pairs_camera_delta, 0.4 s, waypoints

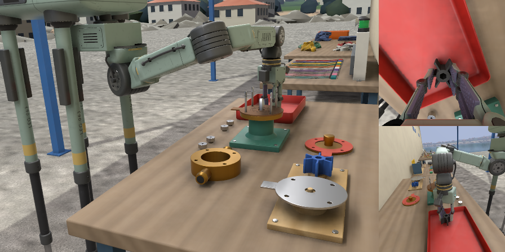R 289 -66 1257, 5 96 29, 58 21 -79, 34. Base. Camera 350, -5 -96 -29

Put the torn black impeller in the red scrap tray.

position x=+0 y=+4 z=+2 rotation rx=+0.0 ry=+0.0 rz=-0.1 grip=-8 | base forward=+0 left=+0 turn_left=+0.0
